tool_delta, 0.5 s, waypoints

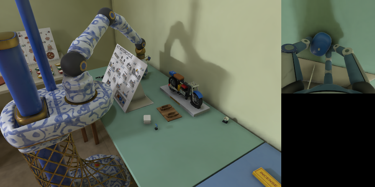R -14 653 1241, 0 100 0, 30 0 -95, 30, tips 0 -53 147, 6 5 145, -6 5 145. Base. Camera 674, -2 54 84, 100 3 0

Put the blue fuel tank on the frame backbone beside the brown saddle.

R503521489500500491485t500515498i491490493m509490493 B500500500
